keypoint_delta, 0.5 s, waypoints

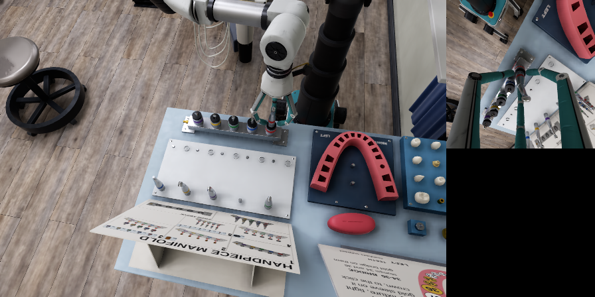R 86 772 481, -1 100 -4, -16 -4 -99, 33, tips 0 -23 199, 20 10 199, -20 12 199. Base. Camera 868, -7 89 45, 100 8 0

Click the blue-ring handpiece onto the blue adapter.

R471416489501500506498500493t500497501i503504500m498501500 B500500500
